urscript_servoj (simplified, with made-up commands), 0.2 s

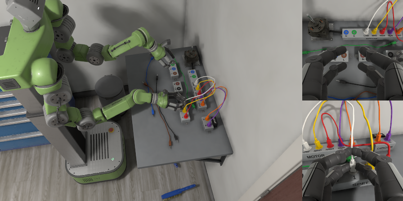R joints -16 -21 46 75 -33 -40 146, 658 -134 68, 95 -13 -27, -14 -99 -1, 0, tips 18 -6 144, 18 4 143, -18 11 146, -18 -11 146. L joints -17 -9 85 51 26 -110 137, 627 72 189, 60 -1 -80, -3 -100 -1, 23, tips 18 19 146, 18 -20 147, -18 -19 146, -18 19 147. Torso joints 678. Base. Camera 440 -899 1246, 3 56 -82, 99 -14 -6
right: servoj([-0.2797, -0.3679, 0.8035, 1.3087, -0.5731, -0.7045, 2.5407])
right: rq_move(255)
right: set_thumb([0.018, -0.006, 0.144])
right: set_index([0.018, 0.004, 0.143])
right: set_middle([-0.018, 0.011, 0.146])
right: set_ring([-0.018, -0.011, 0.146])
left: servoj([-0.3010, -0.1637, 1.4815, 0.8852, 0.4525, -1.9172, 2.3983])
left: rq_move(208)
left: set_thumb([0.018, 0.019, 0.146])
left: set_index([0.018, -0.020, 0.147])
left: set_middle([-0.018, -0.019, 0.146])
left: set_ring([-0.018, 0.019, 0.147])
set_torso([0.678])
set_base([0.000, 0.000, 0.0000])

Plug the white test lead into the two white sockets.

right: servoj([-0.2814, -0.3765, 0.8141, 1.2999, -0.5745, -0.7052, 2.5450])
right: set_thumb([0.018, -0.013, 0.145])
right: set_index([0.018, 0.011, 0.144])
right: set_middle([-0.018, 0.011, 0.144])
right: set_ring([-0.018, -0.010, 0.144])
left: servoj([-0.2895, -0.1843, 1.4860, 0.9019, 0.5564, -2.0192, 2.3413])
left: rq_move(216)
left: set_thumb([0.018, 0.018, 0.146])
left: set_index([0.018, -0.016, 0.146])
left: set_middle([-0.018, -0.016, 0.145])
left: set_ring([-0.018, 0.016, 0.146])
set_torso([0.680])
set_base([0.000, 0.000, 0.0001])
